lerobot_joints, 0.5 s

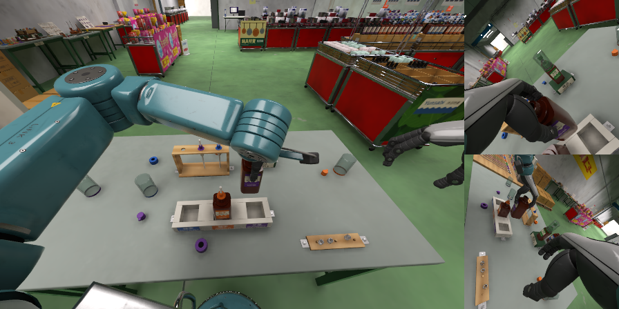R joints 73 74 -38 112 105 -82 -17, 438 -311 1093, 1 0 -100, 58 82 0, 68, tips 15 5 124, 23 88 126, 6 88 125. L joints 105 15 -90 119 62 -104 112, 439 22 1021, 1 0 -100, -98 -22 -1, 50, tips 15 -11 124, 23 -77 125, 6 -76 125. Torso joints 283. Base. Head 12 45. Camera 157 17 1341, 70 15 -70, 21 -98 0
{"right_j1.pos": 72.6, "right_j2.pos": 73.8, "right_j3.pos": -38.3, "right_j4.pos": 112.0, "right_j5.pos": 104.8, "right_j6.pos": -81.9, "right_j7.pos": -17.1, "right_grip.pos": 70, "right_thumb_x.pos": 15.3, "right_thumb_y.pos": 5.4, "right_thumb_z.pos": 124.3, "right_index_x.pos": 23.4, "right_index_y.pos": 88.0, "right_index_z.pos": 125.6, "right_middle_x.pos": 6.4, "right_middle_y.pos": 87.9, "right_middle_z.pos": 125.4, "left_j1.pos": 105.4, "left_j2.pos": 15.3, "left_j3.pos": -89.7, "left_j4.pos": 118.7, "left_j5.pos": 62.3, "left_j6.pos": -104.0, "left_j7.pos": 111.9, "left_grip.pos": 52, "left_thumb_x.pos": 14.9, "left_thumb_y.pos": -11.5, "left_thumb_z.pos": 124.4, "left_index_x.pos": 23.2, "left_index_y.pos": -76.5, "left_index_z.pos": 125.3, "left_middle_x.pos": 5.9, "left_middle_y.pos": -76.4, "left_middle_z.pos": 125.3, "t1.pos": 283.2, "forward.pos": 0.0, "left.pos": 0.0, "turn_left.pos": 0.0, "pan.pos": 12.0, "tilt.pos": 44.6}

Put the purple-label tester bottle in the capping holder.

{"right_j1.pos": 72.6, "right_j2.pos": 73.9, "right_j3.pos": -38.3, "right_j4.pos": 112.0, "right_j5.pos": 104.9, "right_j6.pos": -81.9, "right_j7.pos": -17.1, "right_grip.pos": 70, "right_thumb_x.pos": 15.3, "right_thumb_y.pos": 4.9, "right_thumb_z.pos": 124.3, "right_index_x.pos": 23.4, "right_index_y.pos": 88.2, "right_index_z.pos": 125.6, "right_middle_x.pos": 6.3, "right_middle_y.pos": 87.9, "right_middle_z.pos": 125.3, "left_j1.pos": 102.3, "left_j2.pos": 6.7, "left_j3.pos": -100.7, "left_j4.pos": 117.5, "left_j5.pos": 57.7, "left_j6.pos": -100.7, "left_j7.pos": 125.1, "left_grip.pos": 37, "left_thumb_x.pos": 17.0, "left_thumb_y.pos": -42.8, "left_thumb_z.pos": 118.2, "left_index_x.pos": 21.9, "left_index_y.pos": -61.2, "left_index_z.pos": 122.3, "left_middle_x.pos": 5.5, "left_middle_y.pos": -61.4, "left_middle_z.pos": 121.3, "t1.pos": 282.6, "forward.pos": 0.0, "left.pos": 0.0, "turn_left.pos": 0.0, "pan.pos": 12.0, "tilt.pos": 44.6}
